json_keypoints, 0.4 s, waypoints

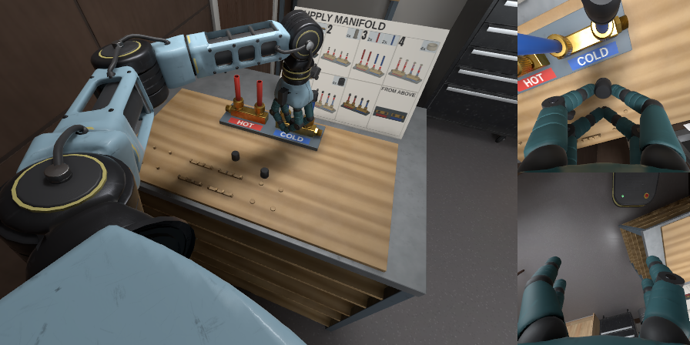R 447 -320 360, 0 0 -100, 0 100 0, 112, tips 19 -66 131, 19 66 131, -19 66 131, -19 -66 131. L 512 329 125, 0 -1 -100, 1 -100 1, 16, tips 18 15 130, 19 -17 131, -19 -6 127, -19 5 127. Base. Head 44 53. Camera 107 52 564, 43 42 -80, 69 -72 0
{"right": {"points": [447.1, -320.0, 480.0, 446.9, -386.0, 360.1, 446.9, -254.3, 359.9], "thumb": [18.6, -65.9, 131.1], "index": [18.6, 65.8, 131.2], "middle": [-18.6, 65.8, 131.2], "ring": [-18.6, -65.8, 131.2]}, "left": {"points": [511.5, 330.0, 244.5, 511.8, 310.7, 124.7, 511.4, 347.1, 124.4], "thumb": [18.2, 15.3, 130.1], "index": [18.6, -17.3, 131.0], "middle": [-18.6, -5.6, 126.8], "ring": [-18.6, 5.0, 127.1]}, "base": [0.0, 0.0, 0.000], "head": [0.763, 0.922]}

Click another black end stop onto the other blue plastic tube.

{"right": {"points": [447.1, -320.2, 480.0, 446.9, -386.1, 360.0, 446.9, -254.4, 360.0], "thumb": [18.6, -65.8, 131.2], "index": [18.6, 65.7, 131.2], "middle": [-18.6, 65.7, 131.2], "ring": [-18.6, -65.7, 131.2]}, "left": {"points": [541.7, 383.5, 314.9, 543.0, 372.7, 194.9, 540.6, 394.2, 194.9], "thumb": [18.3, -3.4, 122.3], "index": [18.6, 10.8, 116.4], "middle": [-18.6, 10.3, 117.9], "ring": [-18.6, -11.2, 118.0]}}
